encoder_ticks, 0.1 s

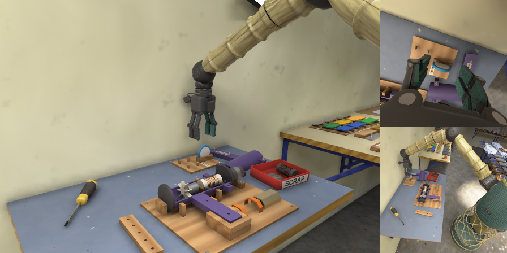R joints 140 43 -11 73 -28 -56 4, 719 -768 106, 0 0 -100, -46 -89 0, 68. Torso joints 592. Base. Camera 344 240 411, 38 -89 -25, -92 -39 1
3637,2537,1918,2884,1734,1405,2098,68,592,0,0,2048

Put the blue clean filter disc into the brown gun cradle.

3614,2541,1921,2885,1738,1428,2103,68,592,0,0,2048
